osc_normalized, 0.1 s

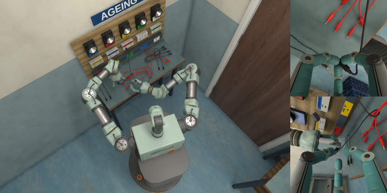R 512 25 959, 72 67 -17, -26 4 -96, 22, tips 0 -19 147, 16 9 147, -17 9 147. L 576 135 923, 0 0 -100, -15 -99 0, 7, tips 0 14 132, 8 -2 131, -10 -7 133. Base. Camera -287 135 2298, 44 -11 -89, -31 -95 -3

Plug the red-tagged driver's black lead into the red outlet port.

[0.018, -0.061, 0.011, 0.000, 0.000, 0.000, 0.69, 0.000, 0.000, 0.000, 0.000, 0.000, 0.000, 0.000, 0.000, 0.000, -0.056, 0.039, -0.128, 0.001, 0.001, 0.191, 1.00, 0.000, 0.000, 0.000, 0.000, 0.000, 0.000, 0.000, 0.000, 0.000, 0.000, 0.000, 0.000]
